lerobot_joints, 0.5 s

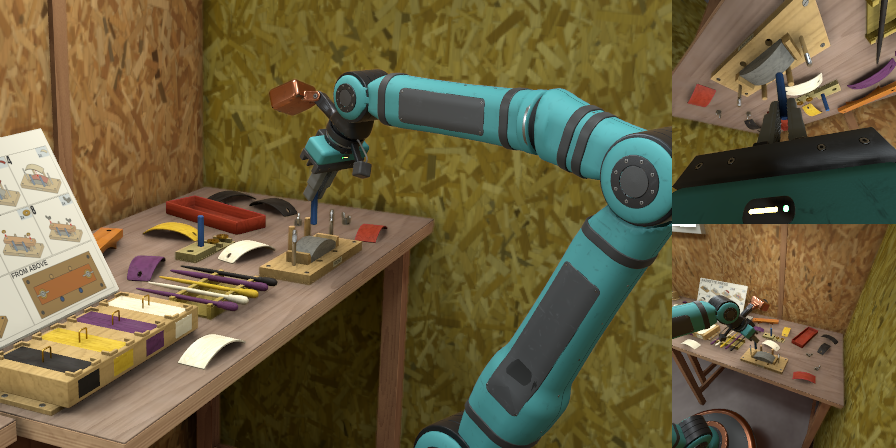R joints 39 -33 124 0 56 0, 361 -242 147, 41 -34 -85, 63 78 0, 11. Camera 78 1524 590, 13 -95 -27, -99 -14 3
{"j1.pos": 38.9, "j2.pos": -32.6, "j3.pos": 124.1, "j4.pos": 0.0, "j5.pos": 56.3, "j6.pos": 0.3, "grip.pos": 10}

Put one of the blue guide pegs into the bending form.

{"j1.pos": 40.3, "j2.pos": -33.8, "j3.pos": 128.0, "j4.pos": 0.2, "j5.pos": 53.6, "j6.pos": -0.1, "grip.pos": 0}
